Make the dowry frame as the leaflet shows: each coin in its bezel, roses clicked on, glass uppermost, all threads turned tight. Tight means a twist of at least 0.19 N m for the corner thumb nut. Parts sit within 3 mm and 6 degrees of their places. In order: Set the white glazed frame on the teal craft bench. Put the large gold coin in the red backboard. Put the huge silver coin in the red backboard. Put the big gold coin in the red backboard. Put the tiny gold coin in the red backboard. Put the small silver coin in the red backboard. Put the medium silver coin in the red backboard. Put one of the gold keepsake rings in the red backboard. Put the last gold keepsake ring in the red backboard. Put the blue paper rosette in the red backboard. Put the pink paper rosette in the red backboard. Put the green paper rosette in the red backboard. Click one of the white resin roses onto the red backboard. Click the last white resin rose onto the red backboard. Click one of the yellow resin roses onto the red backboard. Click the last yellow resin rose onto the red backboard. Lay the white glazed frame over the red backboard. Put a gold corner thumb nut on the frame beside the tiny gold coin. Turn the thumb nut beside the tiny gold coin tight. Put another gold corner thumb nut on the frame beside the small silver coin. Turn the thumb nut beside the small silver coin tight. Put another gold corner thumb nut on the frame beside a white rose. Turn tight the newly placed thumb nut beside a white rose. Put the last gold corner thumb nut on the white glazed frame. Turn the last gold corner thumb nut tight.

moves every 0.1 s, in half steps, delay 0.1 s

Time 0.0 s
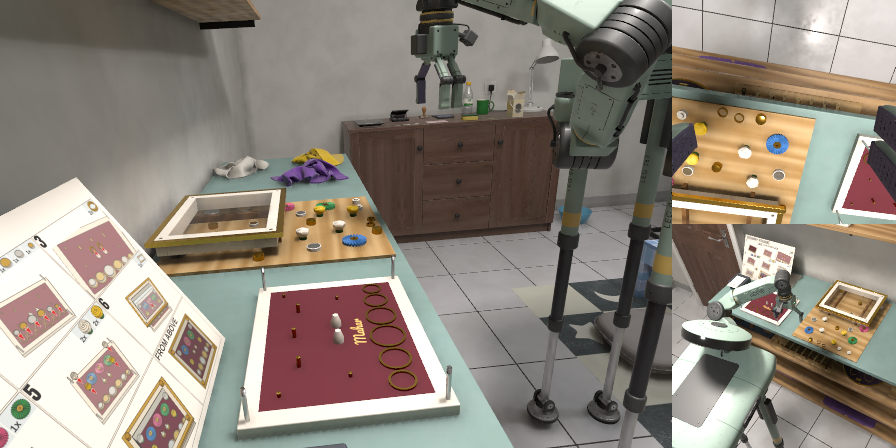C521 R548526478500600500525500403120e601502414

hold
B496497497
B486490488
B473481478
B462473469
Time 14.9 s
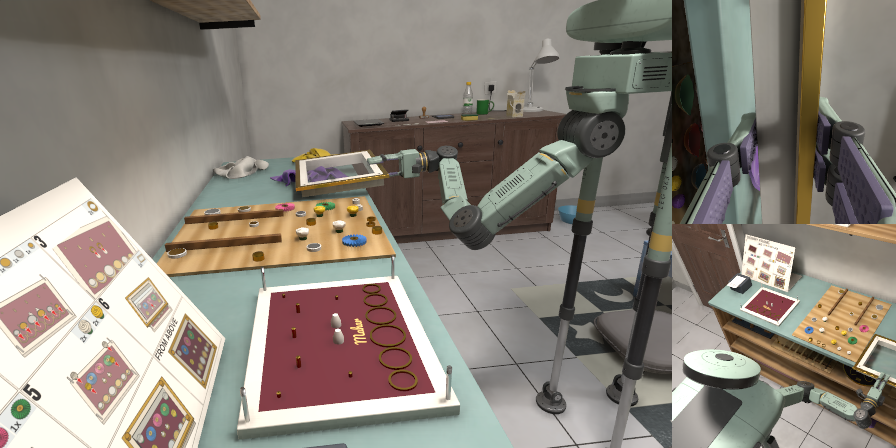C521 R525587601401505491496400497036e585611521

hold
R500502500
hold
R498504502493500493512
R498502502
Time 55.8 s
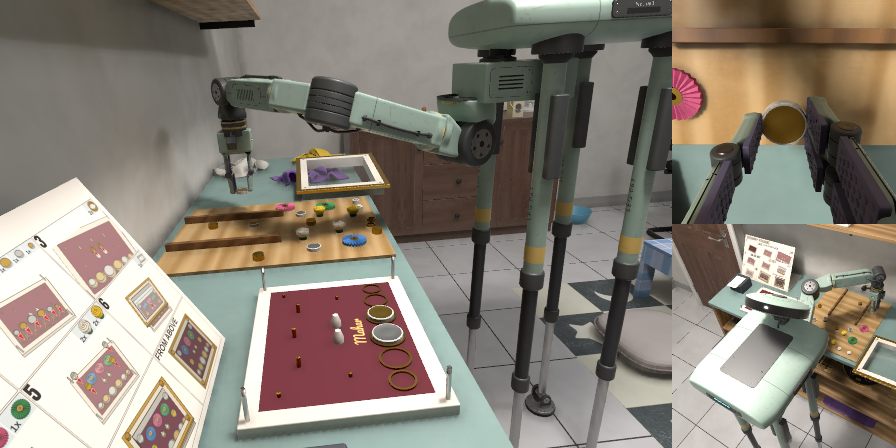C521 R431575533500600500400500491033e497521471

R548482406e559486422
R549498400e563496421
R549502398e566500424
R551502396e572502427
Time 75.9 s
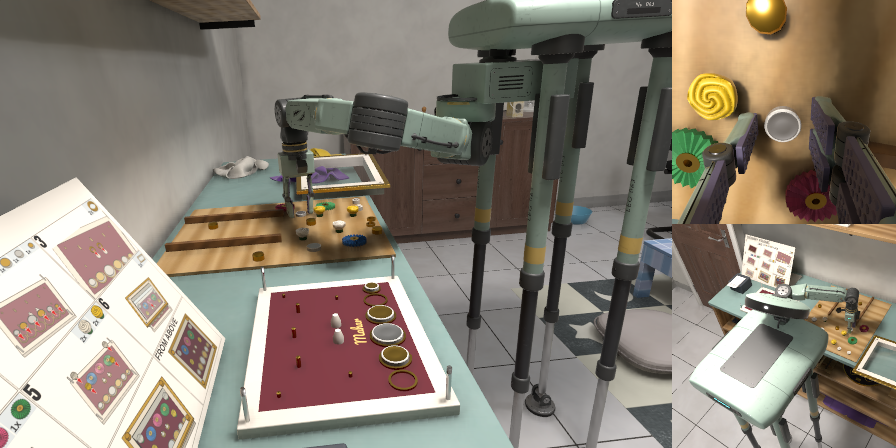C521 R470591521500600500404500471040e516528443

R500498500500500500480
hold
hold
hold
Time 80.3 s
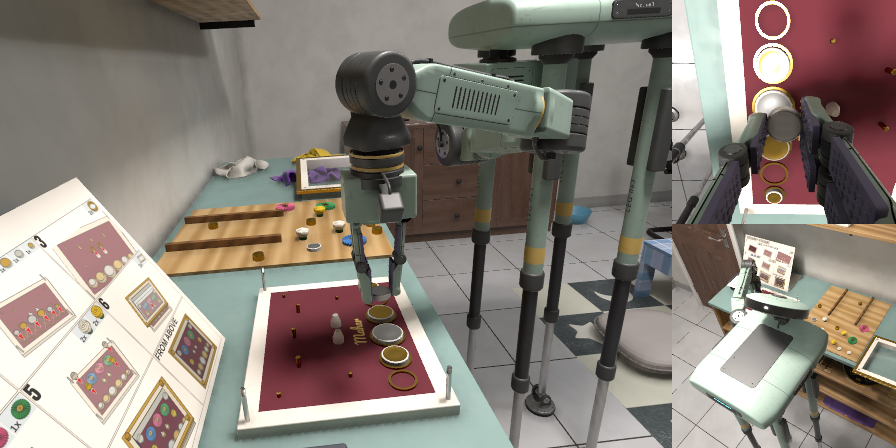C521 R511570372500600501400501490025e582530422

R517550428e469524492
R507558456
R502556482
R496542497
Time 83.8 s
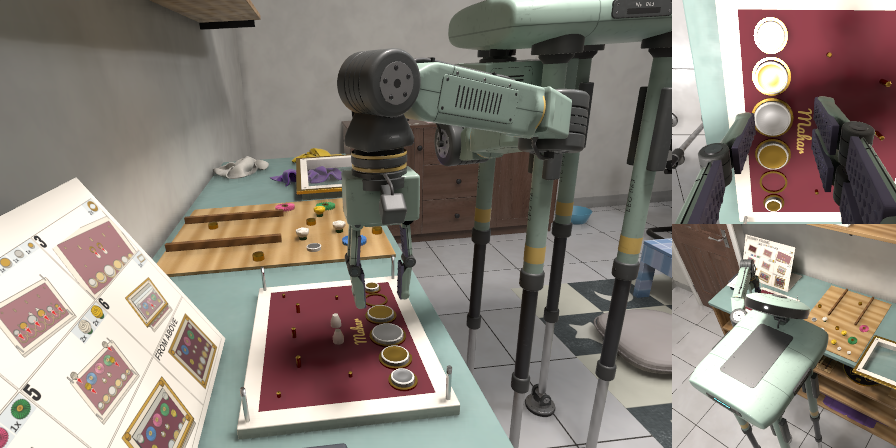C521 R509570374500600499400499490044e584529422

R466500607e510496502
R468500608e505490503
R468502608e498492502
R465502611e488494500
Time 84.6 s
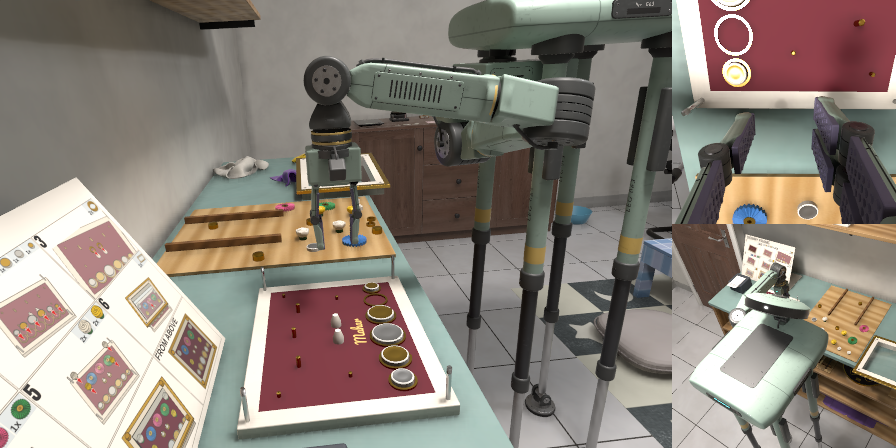C521 R495570421500600499400500490044e584526423

R466500607e455486501
R466500607e449486502
R467506605e444484505
R469512602e442486507
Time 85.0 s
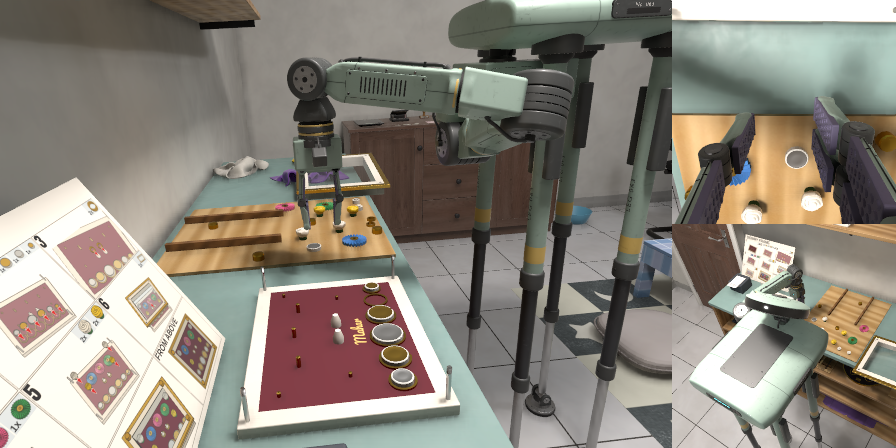C521 R488570445500600499400500490044e575523424

R475524585e448496504
R482538558e461510500
R490542531e478516498
R496534509e493514496
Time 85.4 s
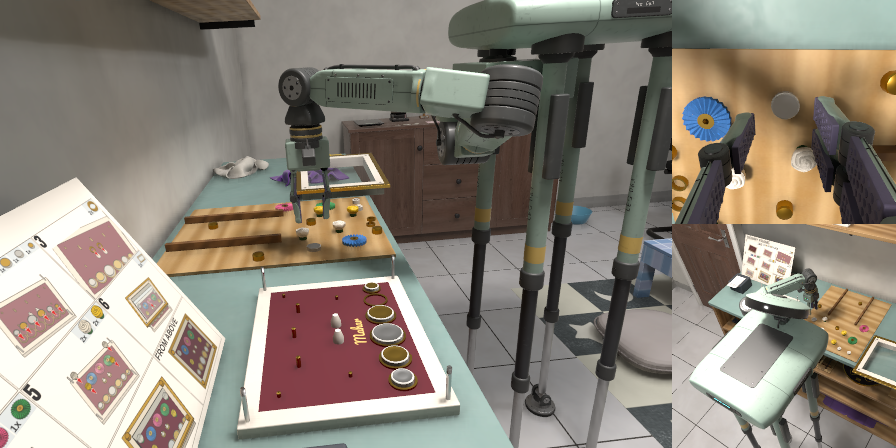C521 R482575463500600499400500490044e564521424

R500520502
R500508500500502500500
hold
hold
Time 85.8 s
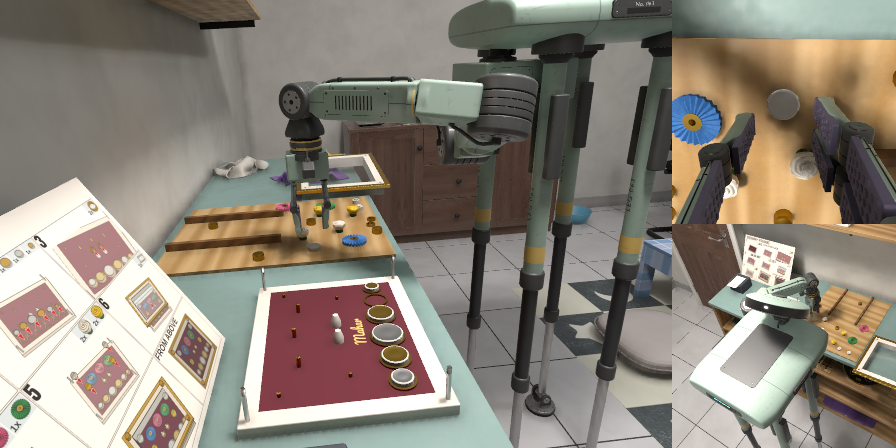C521 R482580464500600500400500491044e563523424

hold
R500514498
R500530498
R502542500
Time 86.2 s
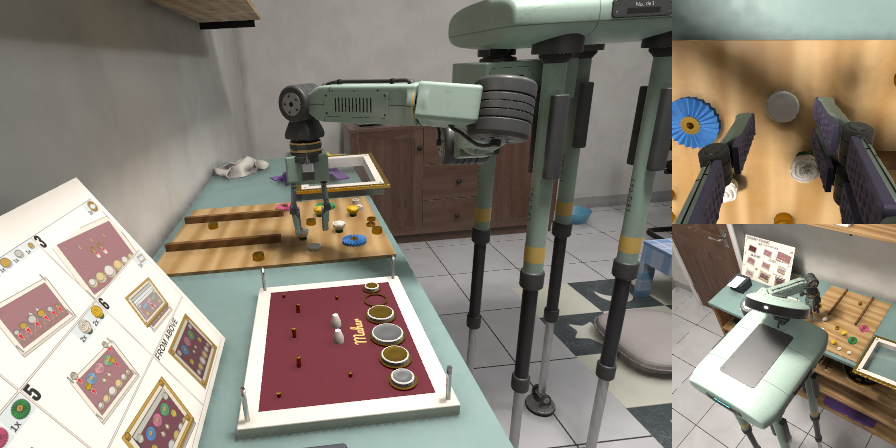C521 R482582464500600500400500491044e563524424

R502544500
R500536500500498500500e501512496
R500524500e500502500
R500510500e500502500
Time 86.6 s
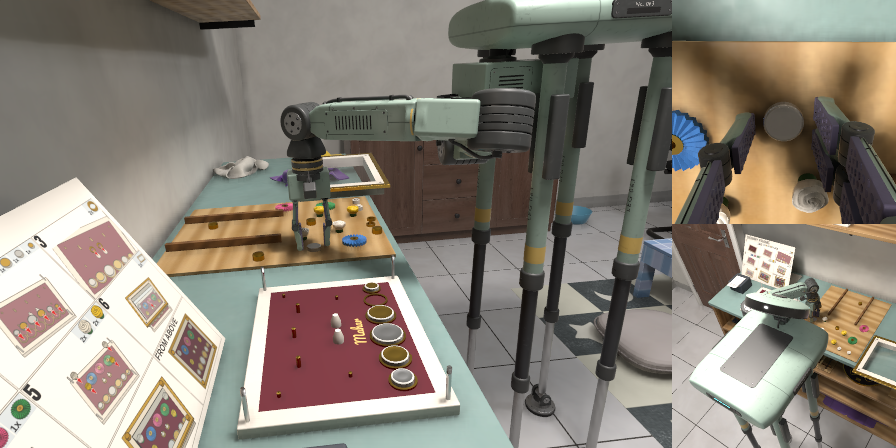C521 R482590464500600500400500491044e563528422

Re500506498
R500500500
R500500500500500500480
hold
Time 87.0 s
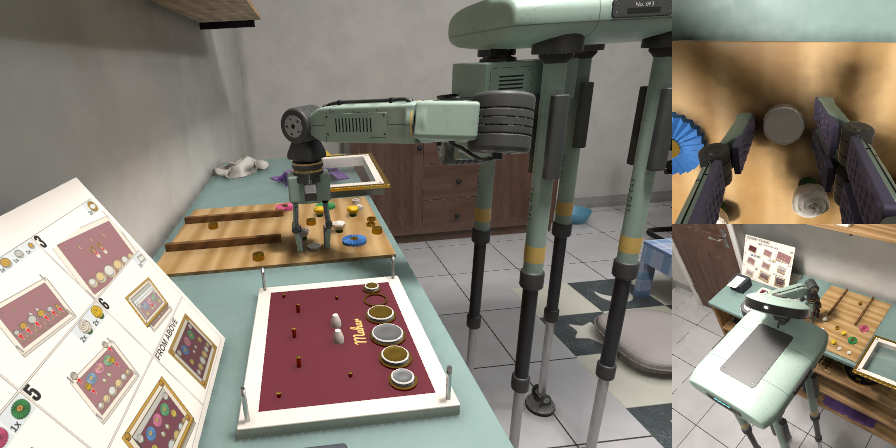C521 R482591464500600500400500490044e563529422

R500500500
hold
hold
hold
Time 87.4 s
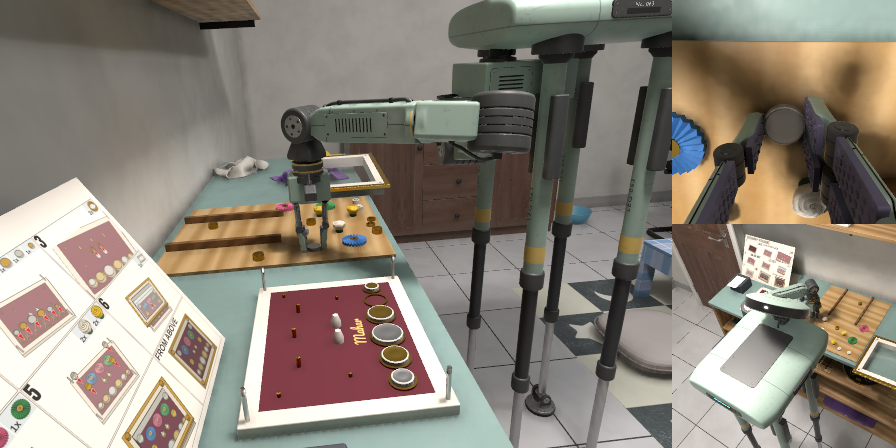C521 R482591464500600500400500490030e563529422

hold
R500500500500500500494
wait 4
R500486500
R500466500
R503442496e509470508
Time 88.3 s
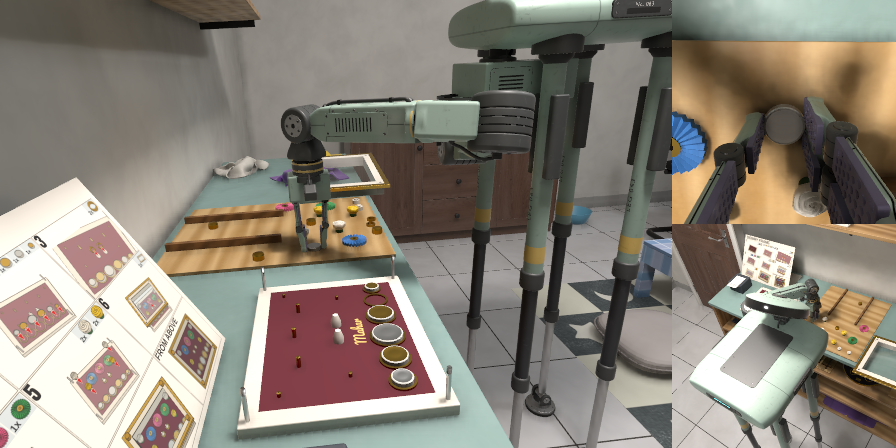C521 R482590464500600500400500490029e563528422

R507422487e516462509
R517420465e531470506
R529434438e549486502
R539460418e562500498
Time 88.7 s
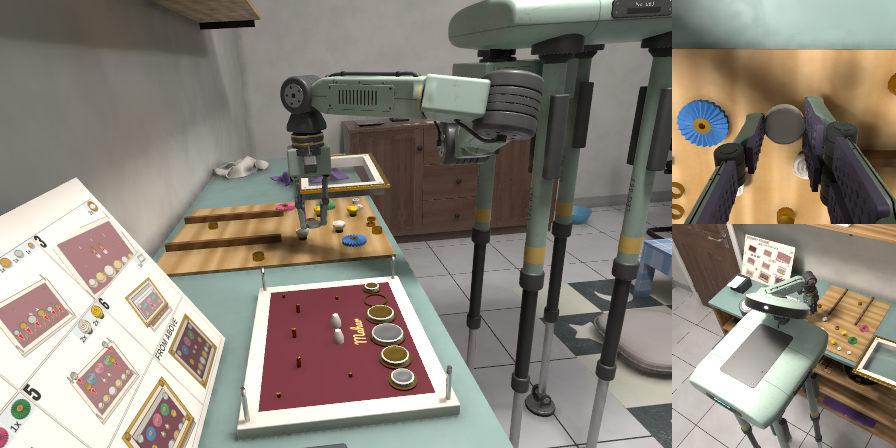C521 R484575460500600500400500490029e567522424

R543484407e566510497
R546498401e564516498
R549500398e561520500
R546500401e553516502
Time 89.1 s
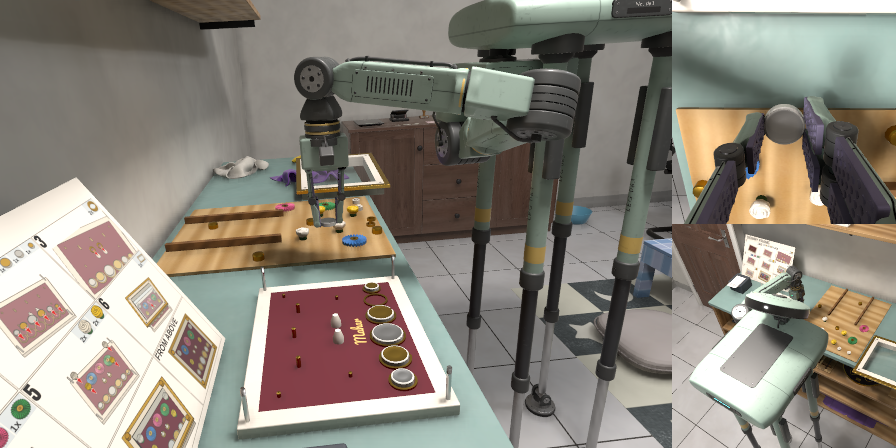C521 R493570441500600500400500490029e581524423

R547502399e548514504
R546504401e542514504
R546508405e536518503
R542526415e530522502
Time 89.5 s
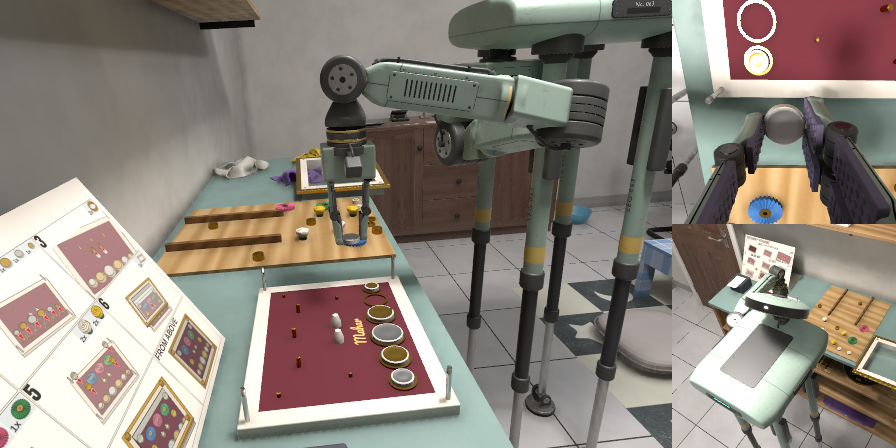C521 R503570419500600501400500490029e592528424

R533546427e523530498
R522560453e517532497
R508560481e513526498
R501546496e505524497
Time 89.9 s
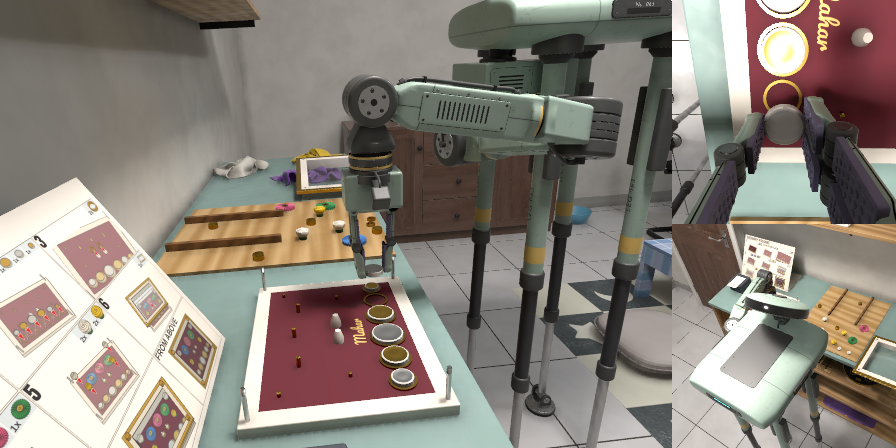C521 R511579404500600501400500490029e597534424

R500528500e504514499
R500514500e500510498
Re500502500
R500500502
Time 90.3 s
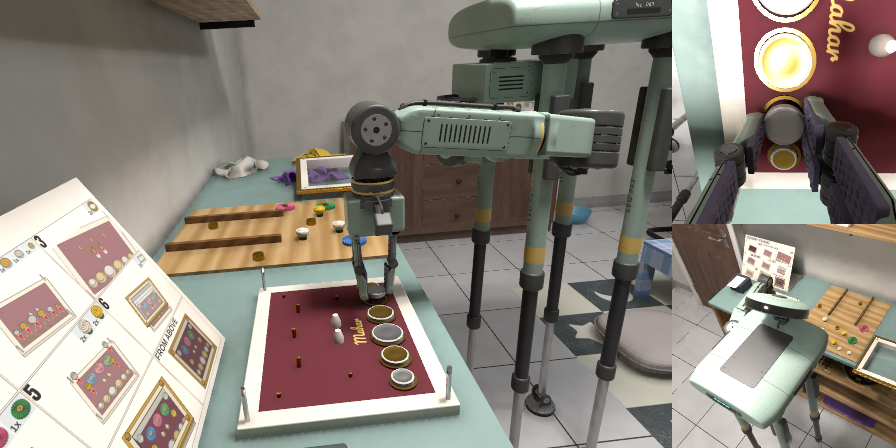C521 R511586403500600500400500490029e598537424

hold
hold
R500504500
R500508500
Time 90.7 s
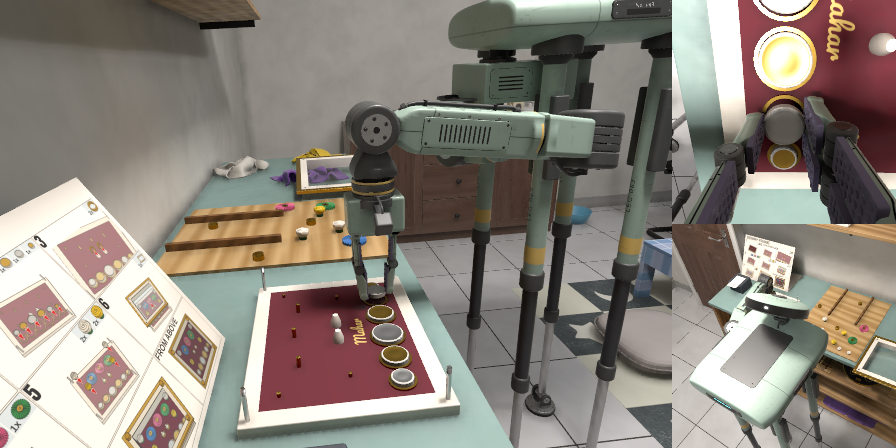C521 R511586403500600500400500490029e598537424

R500512500
R500512500
R500510500
R500508500
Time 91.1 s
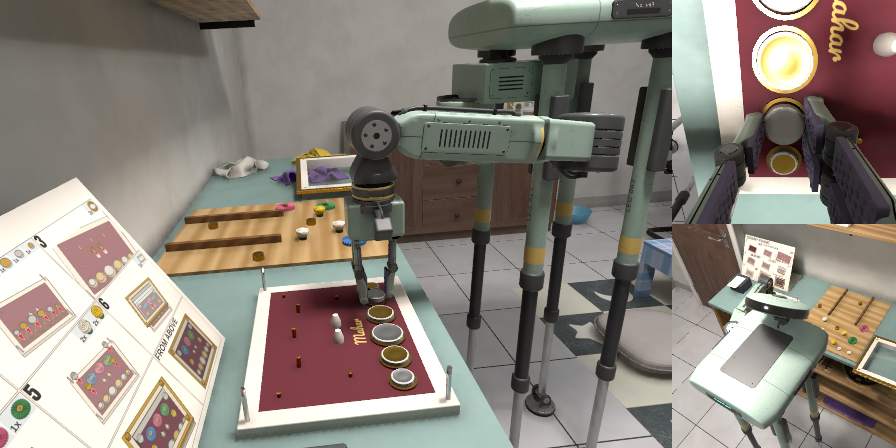C521 R511588403500600500400500490029e598538423

hold
R500504500
hold
hold
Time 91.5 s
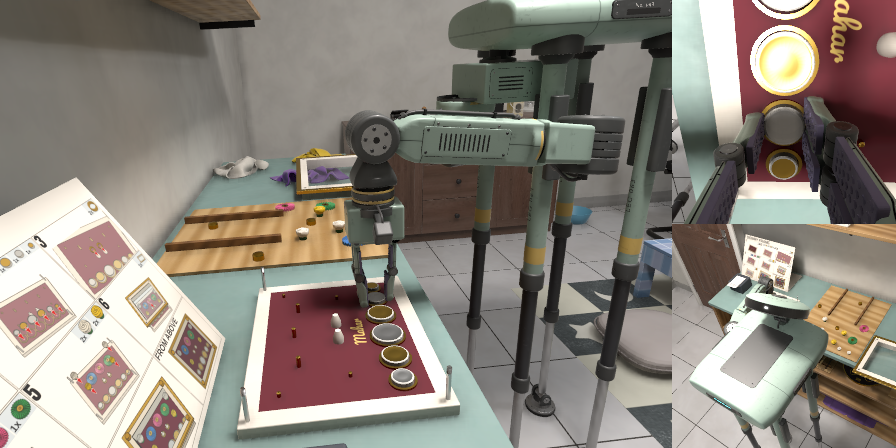C521 R511589403500600500400500490029e598539423

R500502500500500500511
hold
hold
hold
R500498500
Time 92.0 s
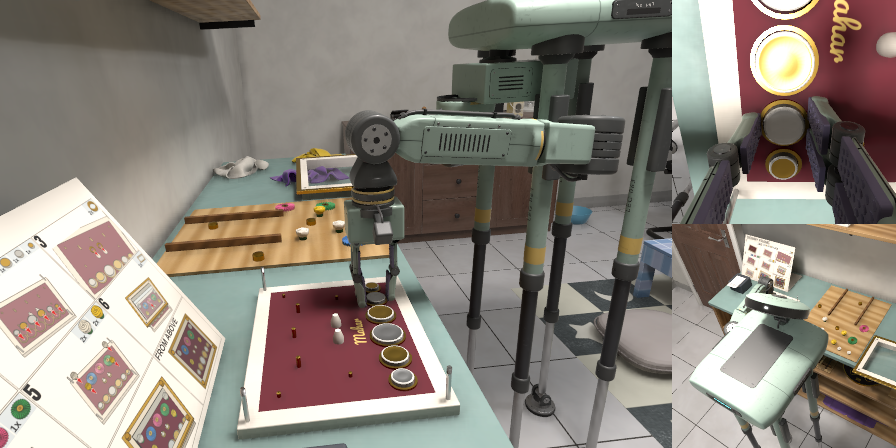C521 R511589403500600500400500490040e598539423

R500484500
R500466502
R500442508e493468503
R498422520500500500491e495454507
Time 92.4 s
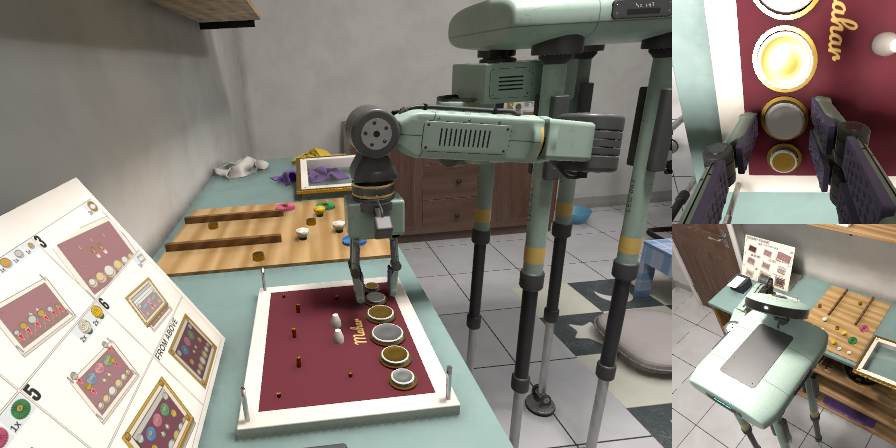C521 R511586404500600500400500490040e598538424

R496428548e496458507
R494446578e498466508
R492468598e501476506
R492488611e497480505
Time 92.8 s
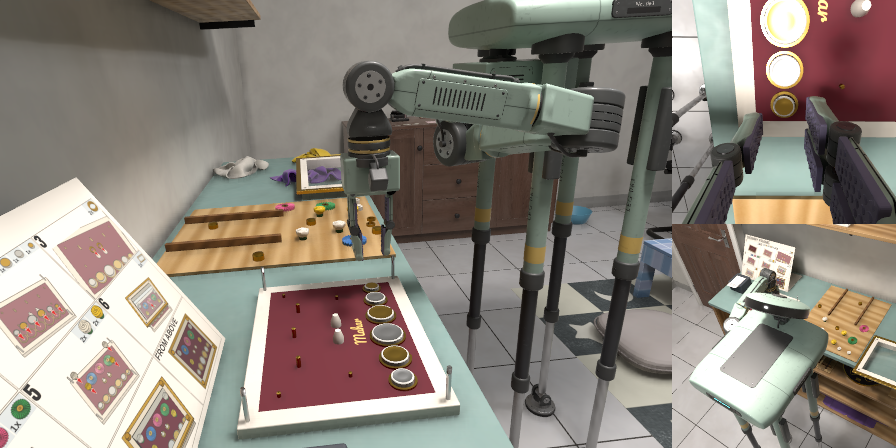C521 R510571414500600499400500490031e598529425

R491498615e491484502
R492500613e485484501
R492500613e478482500
R491502615e472480498
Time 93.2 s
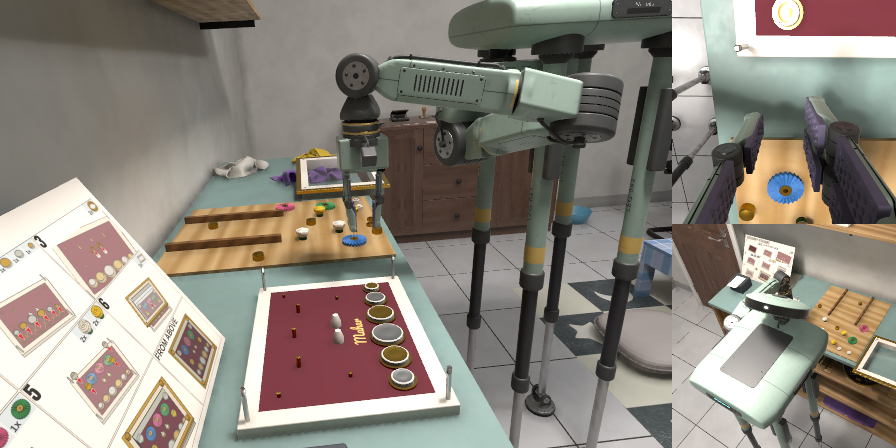C521 R508569437500600499400500490031e596525426

R491500615e464476499
R491502616e455472501
R489500614e446468503
R491500615e429486496
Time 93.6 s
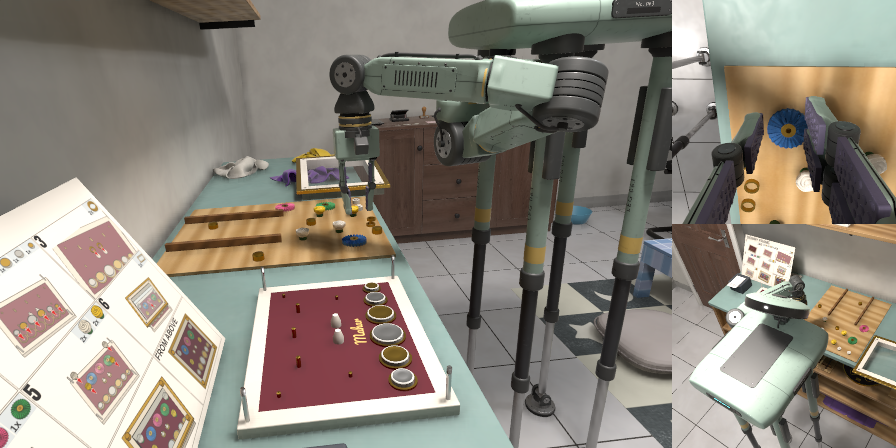C521 R507569462500600499400500490031e589519426

R491500615e416498493
R491502615e401506494
R491502615e393500503
R491500616e381500513
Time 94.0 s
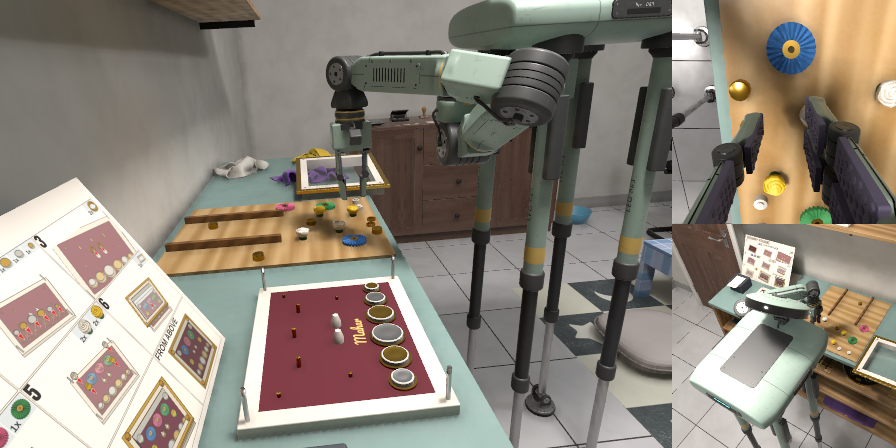C521 R505569486500600499400500490031e571516426

R491500615e375502524
R491500615e369508533
R490500608e371512543
R491500606e377510553
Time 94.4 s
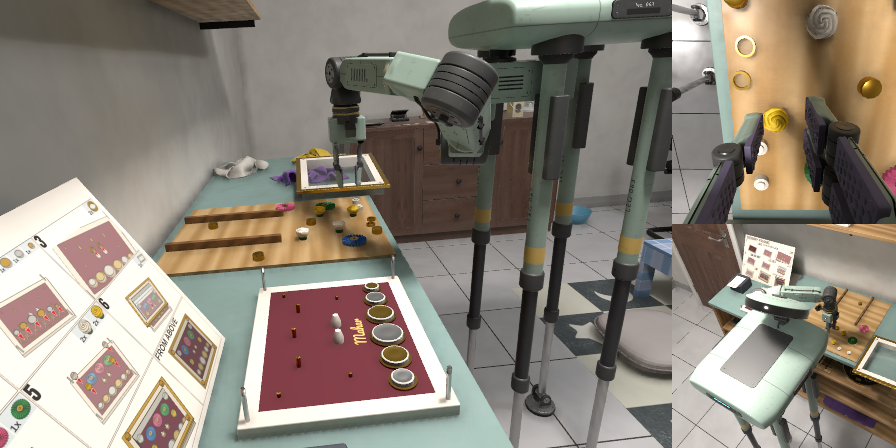C521 R503569511500600499400500490031e544516431

R492502588e404506552
R494500570e422514545
R496500548e447516532
R498500528e474504519
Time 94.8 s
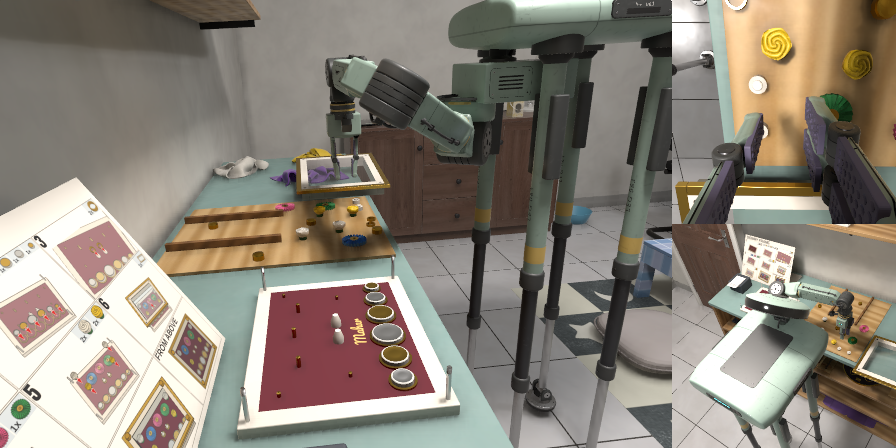C521 R502569530500600499400500490031e521518443

R499500514e490498508
hold
hold
hold
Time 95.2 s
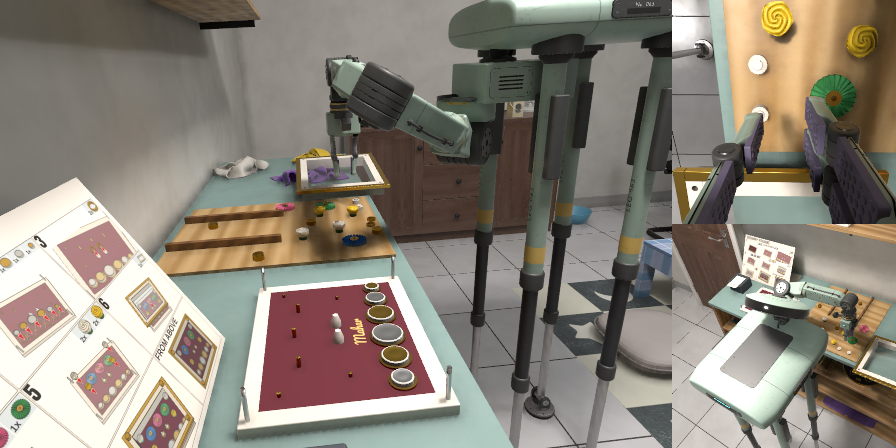C521 R501569534500600500400500490031e518518446

B499502500
B498507500
B496515500
B494522500
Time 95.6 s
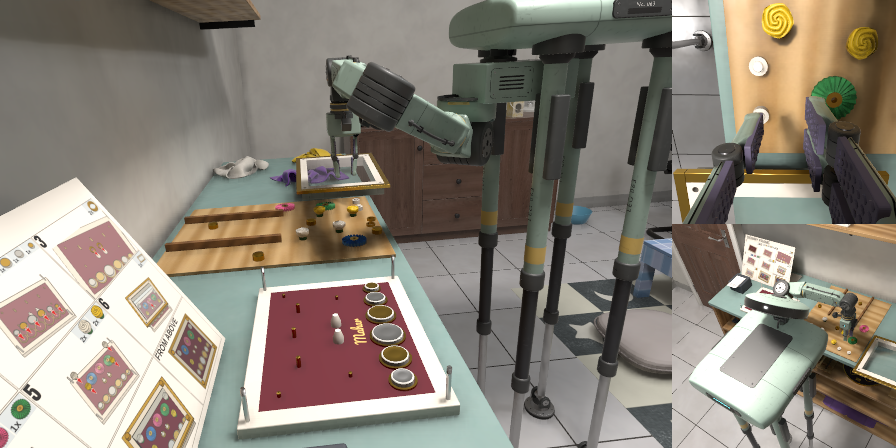C521 R502570533500600500400500490031e518518445

B493529500
B492533500
B490537500
B490539501
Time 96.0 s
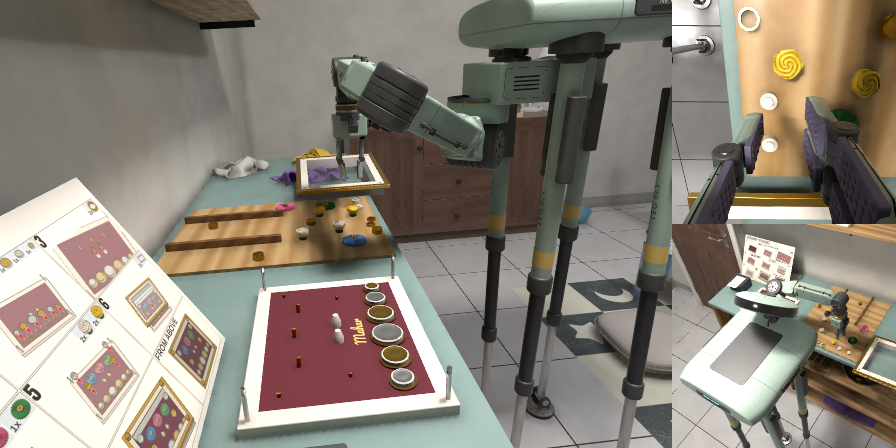C521 R506570522500600500400500490031e522518433

B490539501
B491536500
B492533500
R500500502 B493528500
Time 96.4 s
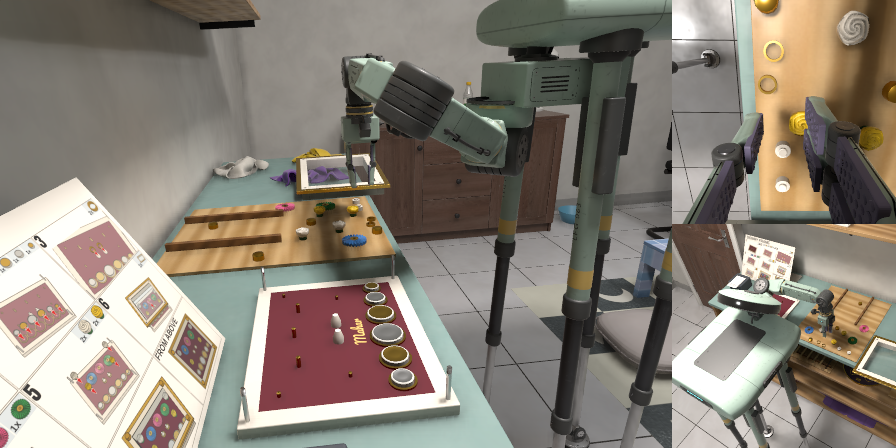C521 R512569505500600500400500490031e528518417

B494523500
B496516500
B498508500
hold
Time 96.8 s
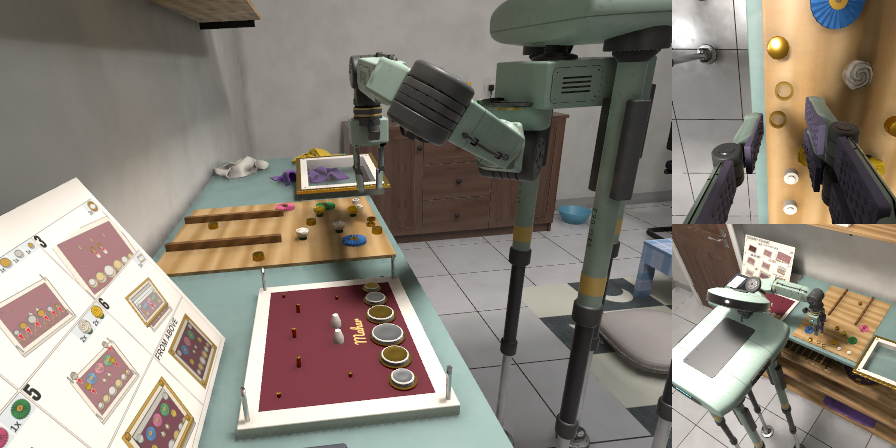C521 R515569495500600500400500490031e532518407

hold
R500518502 B500500500
R500536502
R500558502
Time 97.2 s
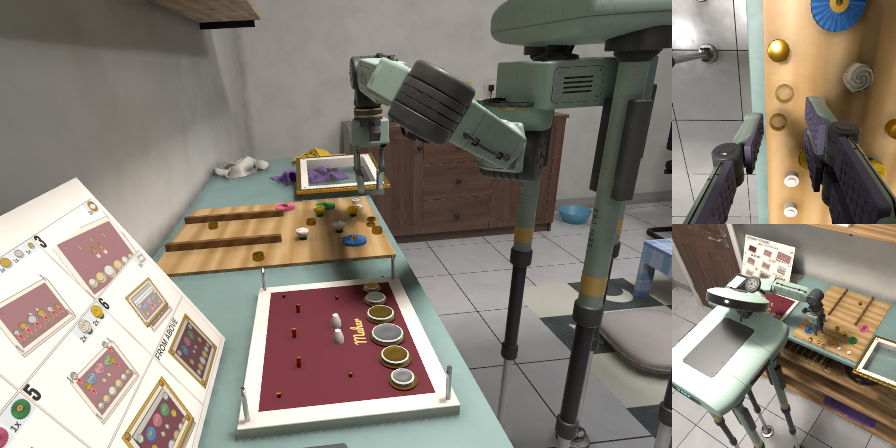C521 R515571495500600500400500490031e532519407

R497572504e488526498
R498570502e490524498
R500558502e492520498
R502542502
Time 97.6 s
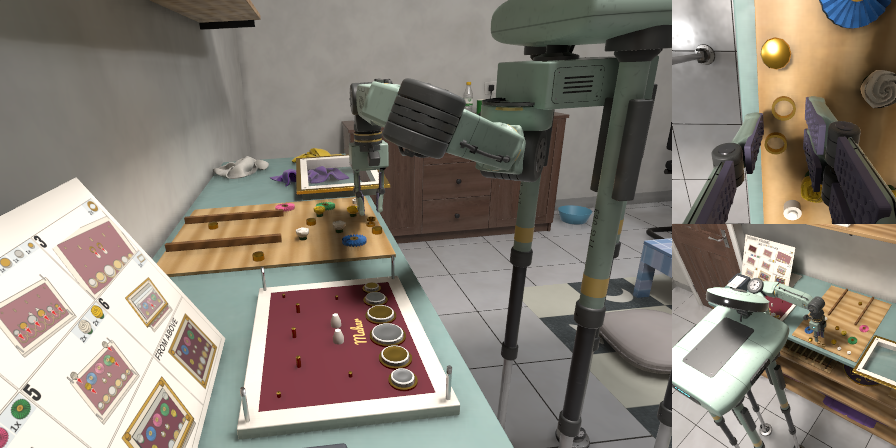C521 R515585495500600499400500490031e529524406

R500528500
hold
R500504500
R500500500
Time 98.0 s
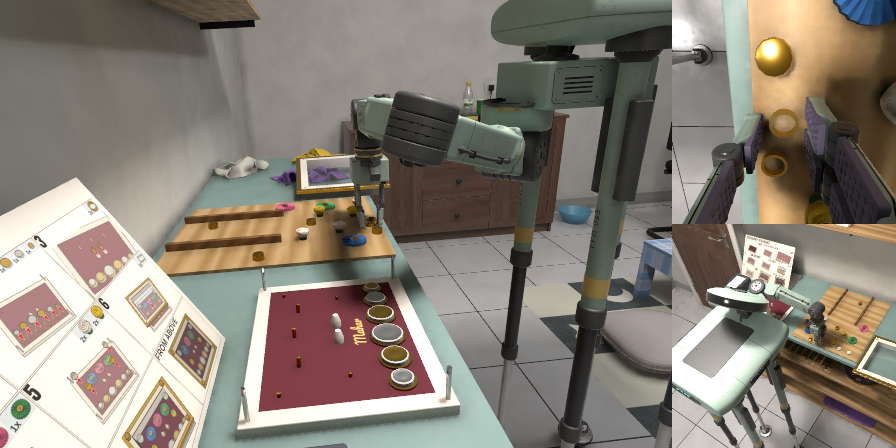C521 R515592496500600500400500490031e528527406

R500500500500500500483
hold
hold
hold
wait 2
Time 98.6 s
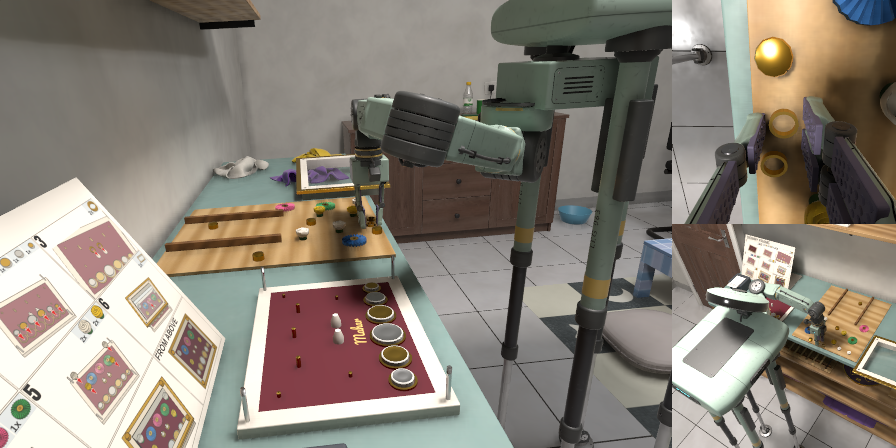C521 R515592496500600500400500490025e528527406

hold
hold
R500500500500500500492
hold
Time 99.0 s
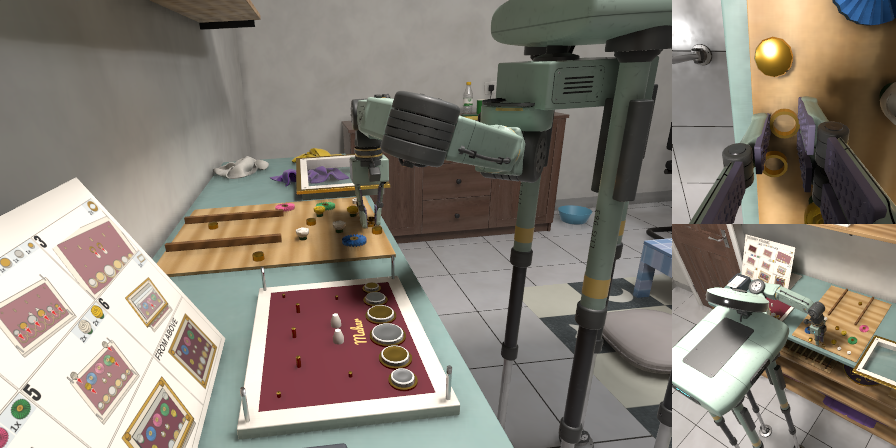C521 R515592496500600500400500490021e528527406

hold
hold
hold
R500486500
R500466500
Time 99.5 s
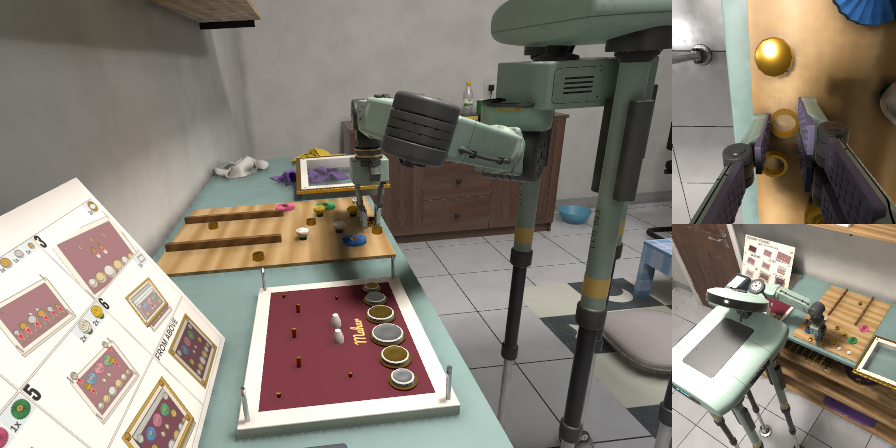C521 R515592496500600500400500490020e528527406

R499440496
R498420487e522470492
R493418462e542476474
R489432433e558496457
